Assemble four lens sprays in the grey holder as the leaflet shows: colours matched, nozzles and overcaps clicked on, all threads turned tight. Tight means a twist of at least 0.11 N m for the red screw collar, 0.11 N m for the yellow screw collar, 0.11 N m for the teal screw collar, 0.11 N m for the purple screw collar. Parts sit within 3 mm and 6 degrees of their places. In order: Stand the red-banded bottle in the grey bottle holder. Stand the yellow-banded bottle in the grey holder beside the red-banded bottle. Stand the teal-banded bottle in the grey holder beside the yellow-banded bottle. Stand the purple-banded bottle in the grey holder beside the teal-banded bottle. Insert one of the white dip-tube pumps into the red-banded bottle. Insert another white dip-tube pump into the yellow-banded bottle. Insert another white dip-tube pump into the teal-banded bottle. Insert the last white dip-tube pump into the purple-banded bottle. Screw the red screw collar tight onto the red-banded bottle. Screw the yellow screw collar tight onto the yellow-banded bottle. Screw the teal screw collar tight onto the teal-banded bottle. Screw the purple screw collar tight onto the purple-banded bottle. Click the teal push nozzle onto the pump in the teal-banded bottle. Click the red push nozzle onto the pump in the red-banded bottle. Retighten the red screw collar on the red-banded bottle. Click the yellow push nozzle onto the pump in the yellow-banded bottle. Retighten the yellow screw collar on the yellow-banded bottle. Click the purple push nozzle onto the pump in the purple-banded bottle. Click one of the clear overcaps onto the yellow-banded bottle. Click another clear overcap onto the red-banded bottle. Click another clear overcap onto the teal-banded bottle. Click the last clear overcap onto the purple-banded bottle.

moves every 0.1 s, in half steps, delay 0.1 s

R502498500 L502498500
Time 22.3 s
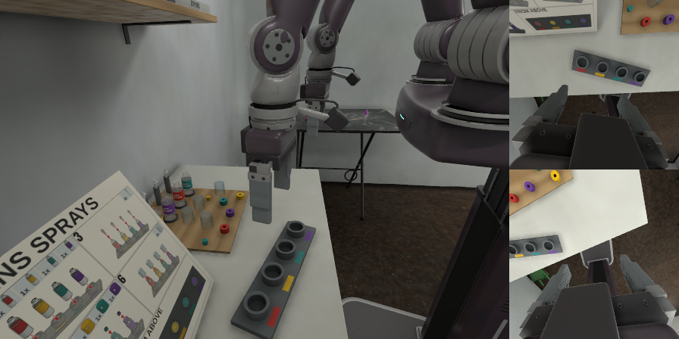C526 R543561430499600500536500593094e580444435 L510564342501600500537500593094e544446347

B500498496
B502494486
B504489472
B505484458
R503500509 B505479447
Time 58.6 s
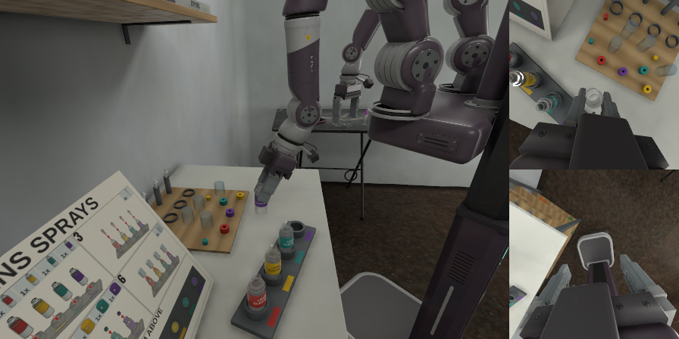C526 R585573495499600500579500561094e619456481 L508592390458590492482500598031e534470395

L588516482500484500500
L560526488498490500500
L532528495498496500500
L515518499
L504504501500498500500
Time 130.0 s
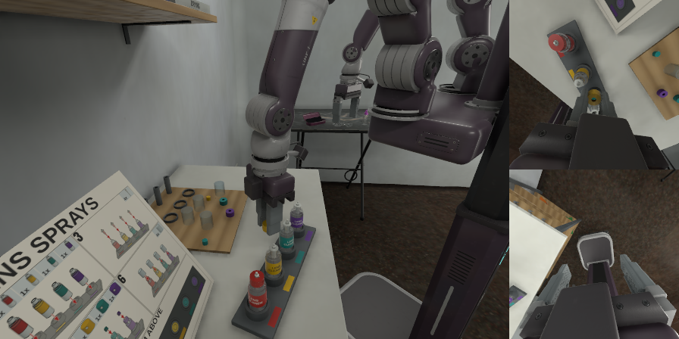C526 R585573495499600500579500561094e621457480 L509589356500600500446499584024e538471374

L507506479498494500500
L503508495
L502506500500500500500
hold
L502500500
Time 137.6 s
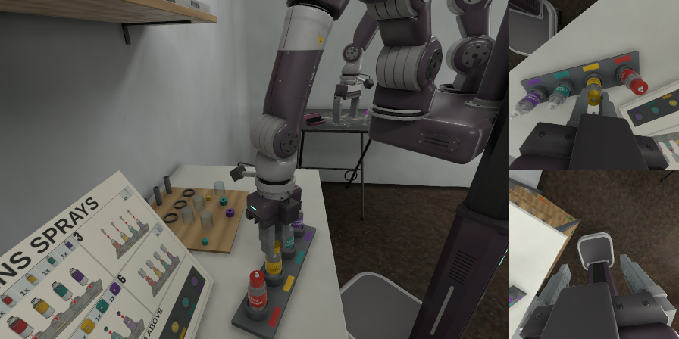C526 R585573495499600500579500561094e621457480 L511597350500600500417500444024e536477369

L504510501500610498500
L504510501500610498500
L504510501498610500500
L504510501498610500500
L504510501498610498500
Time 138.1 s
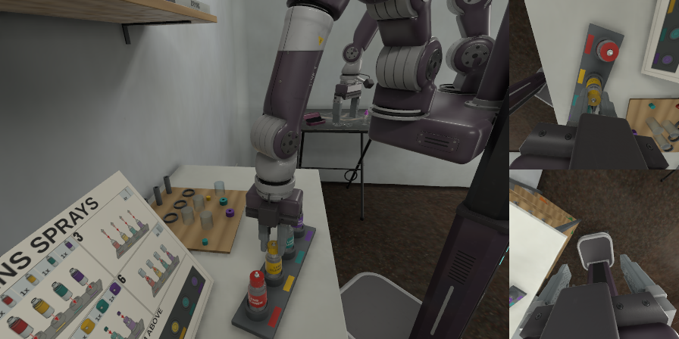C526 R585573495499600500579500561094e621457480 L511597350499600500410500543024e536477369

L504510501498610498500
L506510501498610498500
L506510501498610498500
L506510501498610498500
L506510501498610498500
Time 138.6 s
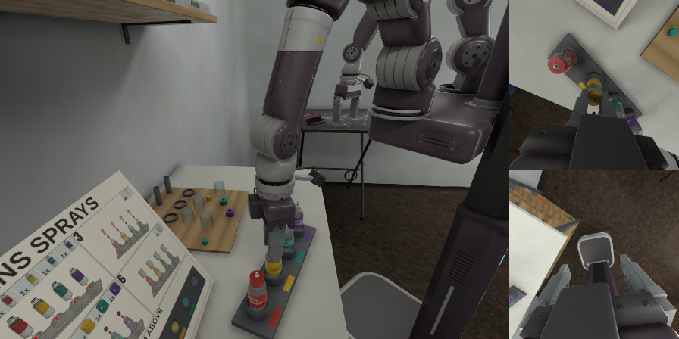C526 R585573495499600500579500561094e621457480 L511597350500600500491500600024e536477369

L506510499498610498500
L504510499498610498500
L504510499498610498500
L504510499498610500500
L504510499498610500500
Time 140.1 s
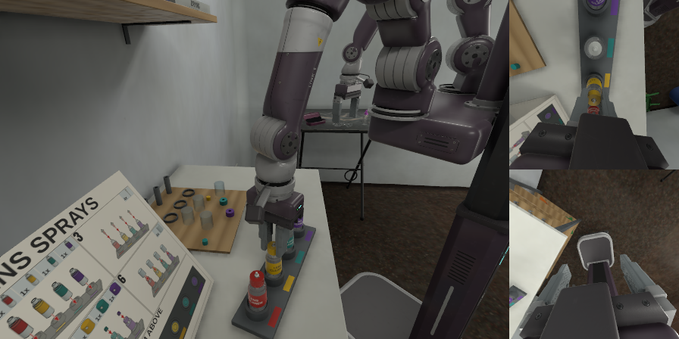C526 R585573495499600500579500561094e621457480 L511597350500600500583500444024e536477369

L502498498500404500509
L502500498500390500500
L502500500500388500500
L502498502500386500500
L502498502502388502500
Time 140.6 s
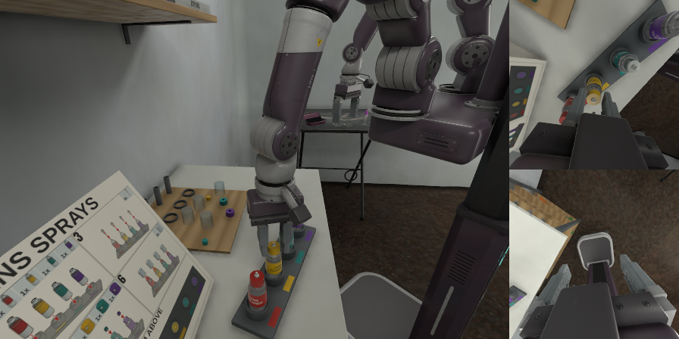C526 R585573495499600500579500561094e621457480 L511597350501600500596500529033e536477369

L502498500502388502500
L502498500500388500500
L502498500500388500500
L502498500502388500500
L502498500502388500500
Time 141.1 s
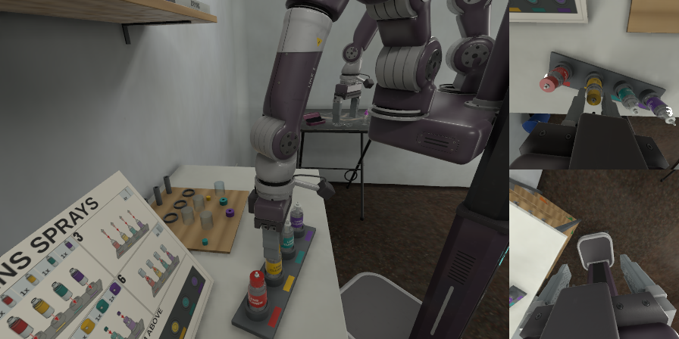C526 R585573495499600500579500561094e621457480 L511597350500600499520500598033e536477369

L502498500500388502500
L502498500500388502500
L502498500502388500500
L502498500502386500500
L502500500502388502500
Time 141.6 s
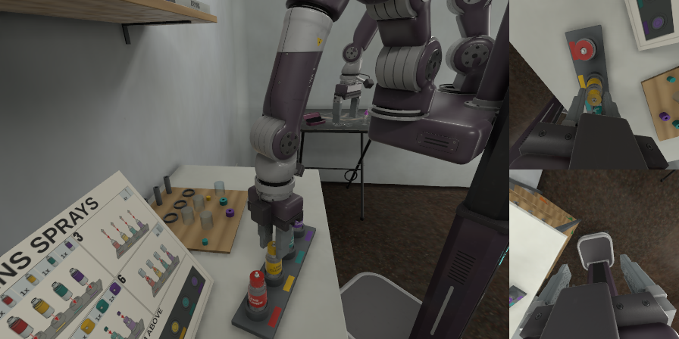C526 R585573495499600500579500561094e621457480 L511597350501600500423501564033e536477369

L502498500500388502500
L502498500500388500500
L502498502502388500500
L502498502502390502500
L502498500500408502500
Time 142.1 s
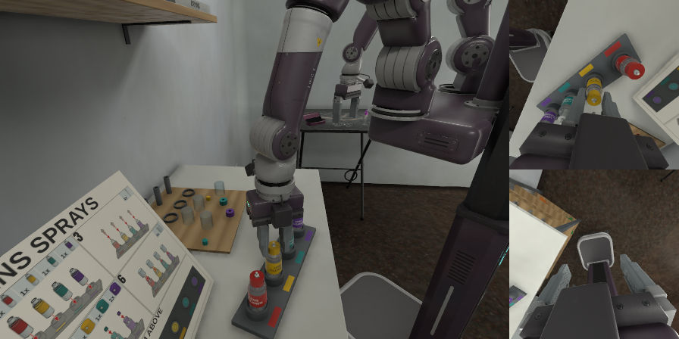C526 R585573495499600500579500561094e621457480 L511597350500600500407500462033e536477369

L502498500500430500485
L502498500500460500500
hold
hold
L502500500500506500493
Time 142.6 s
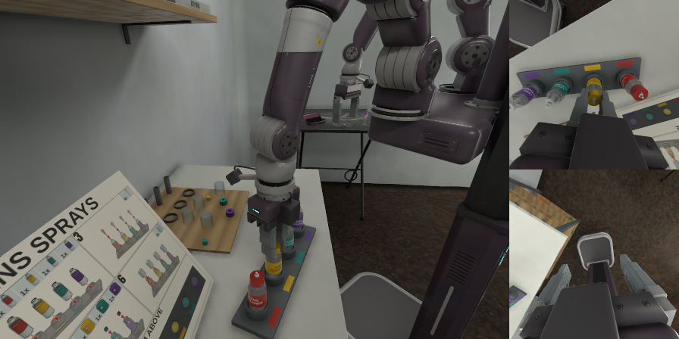C526 R585573495499600500579500561094e621457480 L511597350500600500432500426024e536477369

L502504500500530500504
L502508500500556500500
L502510500500580500500
L502510500498598500500
L502510500498604500500
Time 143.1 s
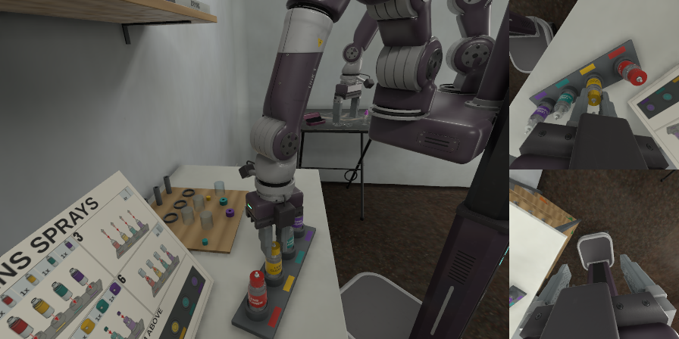C526 R585573495499600500579500561094e621457480 L511597350500600500406500467024e536478369

L504510501500606500500
L504510501500606498500
L503510503498604498500
L503510503498606500500
L504510501498606500500
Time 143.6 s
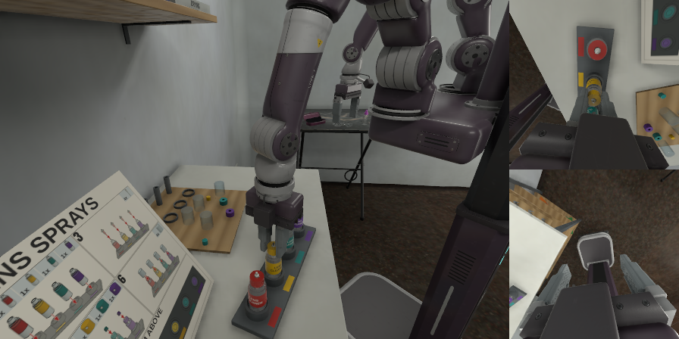C526 R585573495499600500579500561094e621457480 L511597350500600500421500561024e536478369

L504510501498604498500
L504510501498604498500
L506510501498606498500
L506510501498606498500
L504510501498606498500
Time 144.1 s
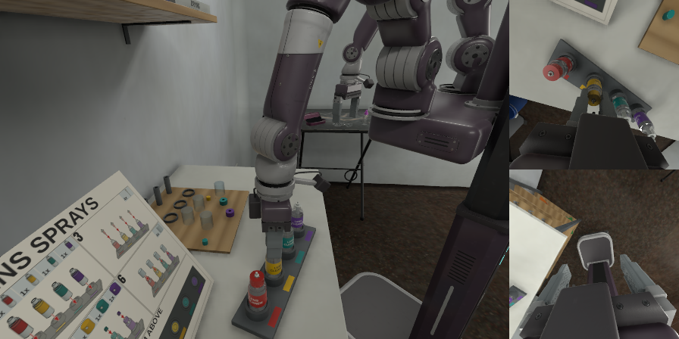C526 R585573495499600500579500561094e621457480 L511598350499600500508500600024e536478368

L504510501498606498500
L504510501498606500500
L504508501498598500500
L504504501498560500500
L504500501498522500500
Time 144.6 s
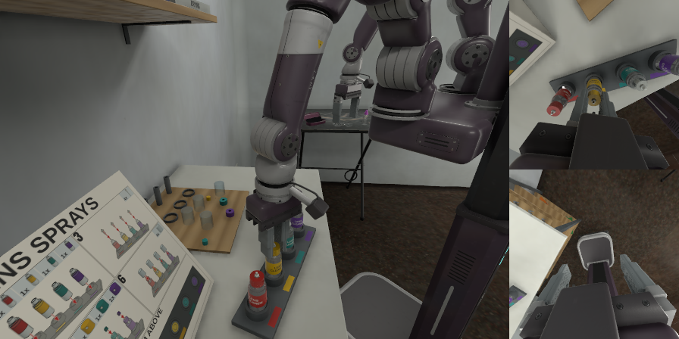C526 R585573495499600500579500561094e621457480 L511598350500600500584500554024e536478368

hold
hold
L504498499
hold
hold
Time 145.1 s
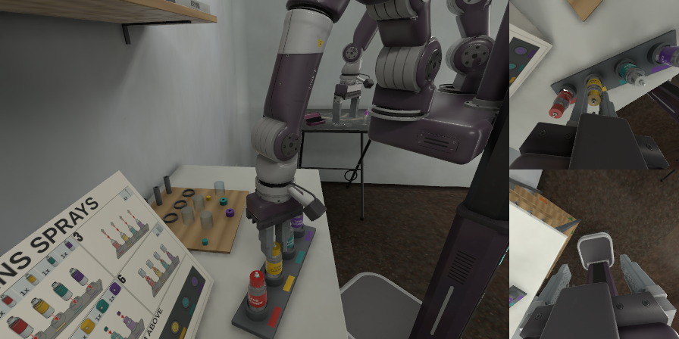C526 R585573495499600500579500561094e621457480 L511598350500600500587500550024e536478369

L502498500500452498510
L502498500500404498508
L502498500500390500500
L502498500500388502500
L502498500502388502500
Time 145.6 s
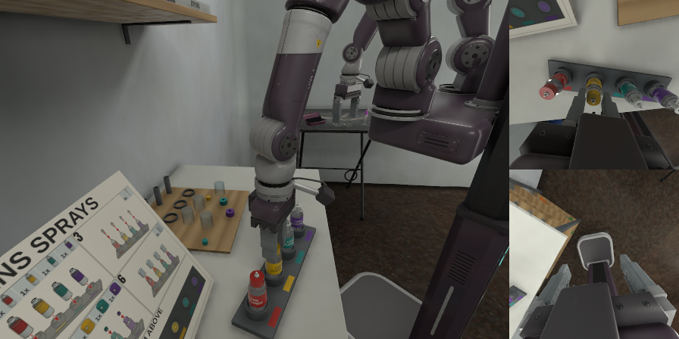C526 R585573495499600500579500561094e621457480 L511598350500600500536500593032e536478369

L502498500502388500500
L502498500502388500500
L502500500500388500500
L502500500500388500500
L502498500500388502500
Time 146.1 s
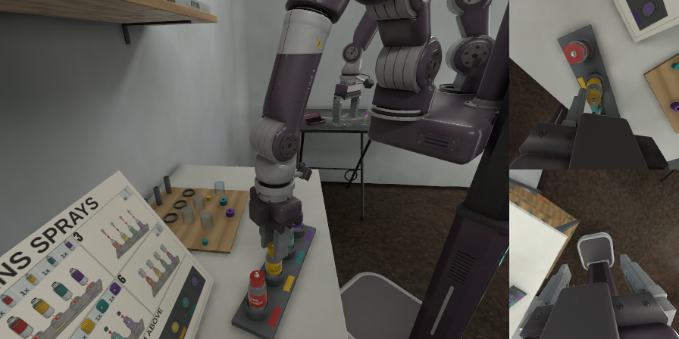C526 R585573495499600500579500561094e621457480 L511598350501600500435501576032e536478369

L502498500500388502500
L502498500502388500500
L502498500502388500500
L502498500500388502500
L502498500500386502500
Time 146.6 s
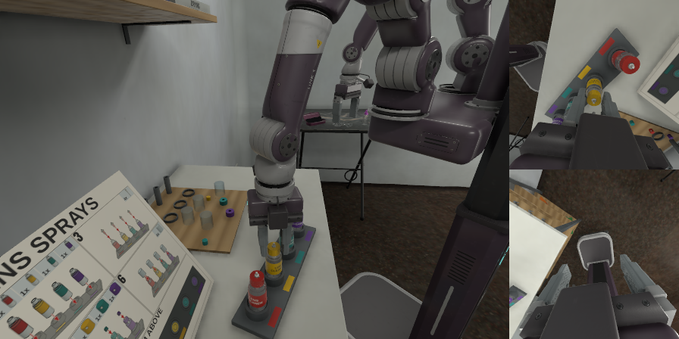C526 R585573495499600500579500561094e621457480 L511598350501600500402501480032e536478369

L502498502502388502500
L502498500502388500500
L502498500500388500500
L502498500500388500500
L502498500500390502500
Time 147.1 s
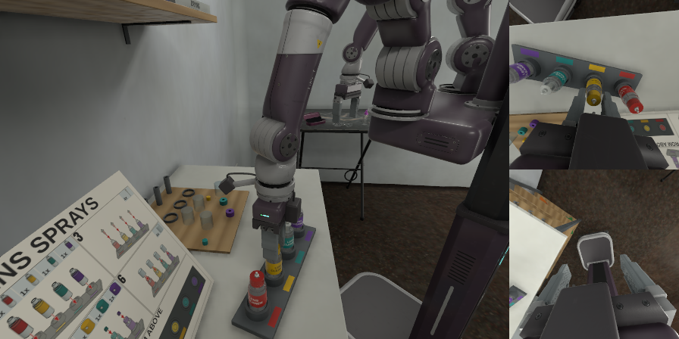C526 R585573495499600500579500561094e621457480 L511598350501600500472500404032e536478369

L502498500500406502500
L502498502500430500483
L502498500500462500500
L502498500500488500500
L502498500
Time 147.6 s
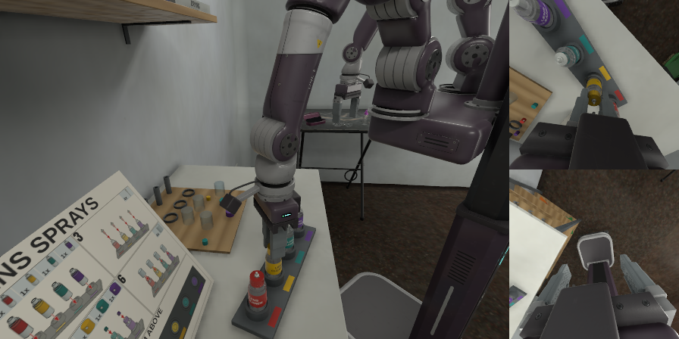C526 R585573495499600500579500561094e621457480 L511598350500600500536500407024e536478369

L502500500500506500500
L502504500500530500500
L502508500500556500500
L502508500500580500500
L502508500498598500500
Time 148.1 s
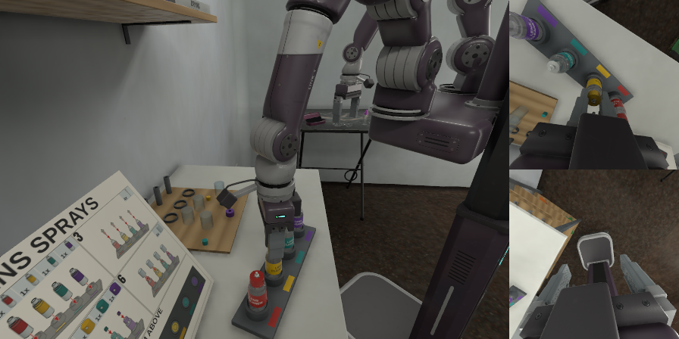C526 R585573495499600500579500561094e621457480 L511598350500600500507500400024e536478368

L502508500498604500500
L502508500500604500500
L502508500500606500500
L504510501498606500500
L503514503498606500500
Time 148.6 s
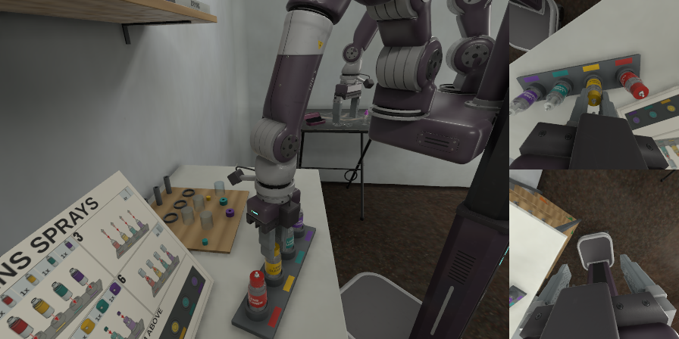C526 R585573495499600500579500561094e621457480 L511598350500600500421500439024e536478368

L503520503498606498500
L504522501498606498500
L505522503500606498500
L505520503500606498500
L505520503500606498500
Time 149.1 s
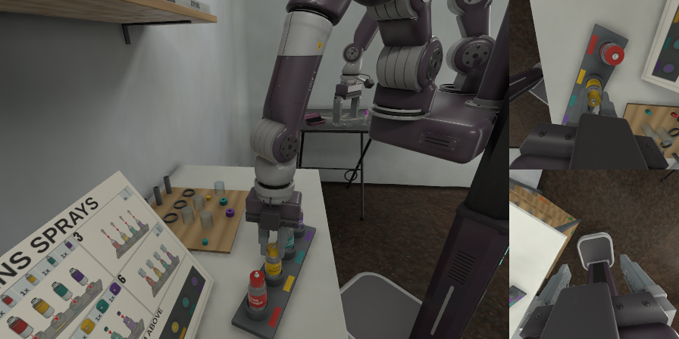C526 R586573495499600500579501561094e620457480 L510598350500600500406500533024e536479368

L505520503498606498500
L505520503498606498500
L505518503500606498500
L504516501501600496500
L504506501499562496500
